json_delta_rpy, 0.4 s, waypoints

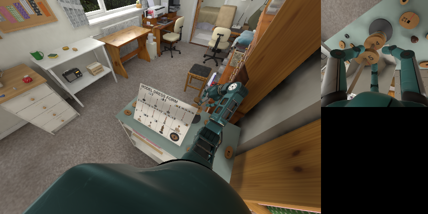R 644 40 982, 0 31 -95, -84 -51 -17, 50, tips 0 -35 152, 25 15 151, -31 18 152. Base. Head 32 52. Camera 93 40 1532, 52 32 -79, 53 -85 0

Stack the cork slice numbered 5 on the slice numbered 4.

{"arm": {"position": {"x": 0.2, "y": 0.0, "z": -46.8}, "grip": 0.24, "thumb": {"thumb_x": 0.0, "thumb_y": 4.6, "thumb_z": -1.0}, "index": {"index_x": -0.2, "index_y": -0.2, "index_z": -0.1}, "middle": {"middle_x": 4.6, "middle_y": -4.8, "middle_z": -1.2}}, "head": {"pan": -0.1, "tilt": 0.0}}
